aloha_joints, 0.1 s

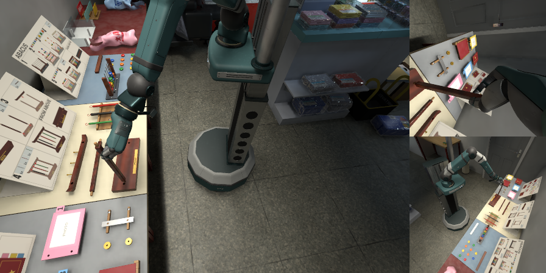R joints -57 44 96 -16 -58, 452 572 1048, 69 13 -72, -17 99 1, 1, tips 15 36 123, 17 57 125, 7 45 62. Torso joints 756. Base. Camera 151 881 1576, 0 -60 -80, -100 -5 4
[-0.999, 0.771, 1.682, -0.283, -1.006, 0.01, 0.015, 0.036, 0.123, 0.017, 0.057, 0.125, 0.007, 0.045, 0.062, 0.756, 0.000, 0.000, 0.000]

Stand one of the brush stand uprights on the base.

[-1.000, 0.775, 1.691, -0.309, -1.007, 0.00, 0.017, 0.052, 0.118, 0.019, 0.042, 0.119, 0.006, 0.045, 0.062, 0.756, 0.000, 0.000, 0.000]
